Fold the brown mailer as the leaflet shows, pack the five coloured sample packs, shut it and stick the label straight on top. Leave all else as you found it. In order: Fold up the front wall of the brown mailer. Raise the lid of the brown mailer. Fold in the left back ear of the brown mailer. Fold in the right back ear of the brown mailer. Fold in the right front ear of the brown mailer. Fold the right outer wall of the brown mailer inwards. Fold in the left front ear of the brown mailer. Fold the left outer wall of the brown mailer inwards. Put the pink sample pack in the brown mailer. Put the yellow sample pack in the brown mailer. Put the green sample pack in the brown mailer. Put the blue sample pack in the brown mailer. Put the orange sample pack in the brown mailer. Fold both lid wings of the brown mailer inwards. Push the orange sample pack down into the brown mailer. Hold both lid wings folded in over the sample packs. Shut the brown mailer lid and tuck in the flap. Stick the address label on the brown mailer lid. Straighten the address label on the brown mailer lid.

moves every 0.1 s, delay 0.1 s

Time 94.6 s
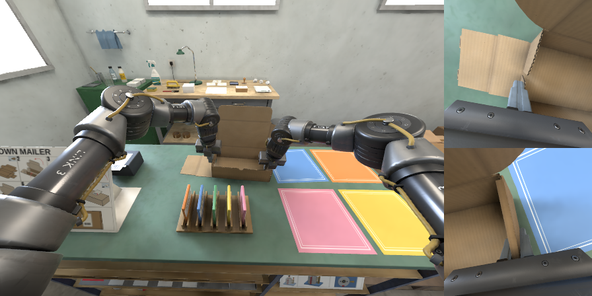C538 R558638383504594533600499490009e593549318 L489628385502599517599500489000e447540333 E506538

L530502484493500501500
L523501479490500501500
L517501478490500501500
L510501483492500501500
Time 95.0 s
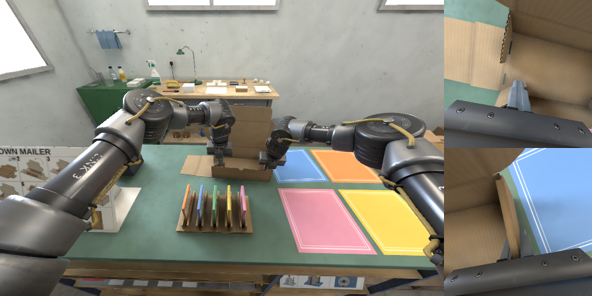C538 R558638383504594533600499491009e593549318 L501628379501600510599500489000e458541331 E506538

L506502489495500501500
L503501495
hold
hold
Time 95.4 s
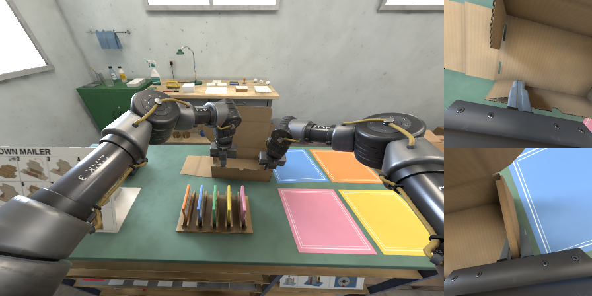C538 R558638383504594533600499491009e593549318 L503628374500600502599500489000e462542330 E506538

hold
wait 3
L501500501
L501499499
L501498499
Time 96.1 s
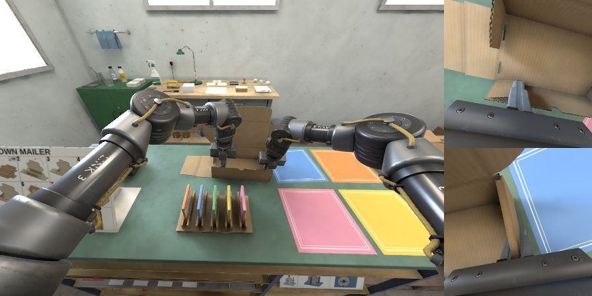C538 R558638383504594533600499491009e593549318 L503628374500600502599500489000e461541330 E506538

hold
hold
hold
L497497521505499499500
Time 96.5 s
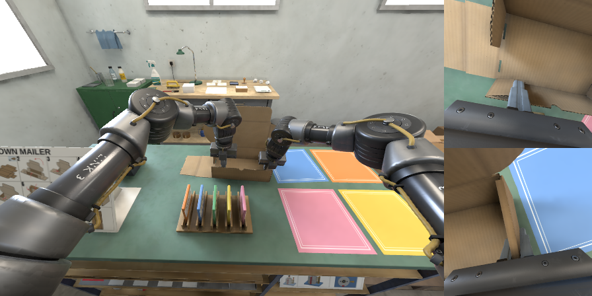C538 R558638383504594533600499491009e593549318 L503627373500600502599500489000e461541330 E506538

L492492538510499498500
L480482542512498495500
L471476531510499492500e451479505
L459478520507499491500
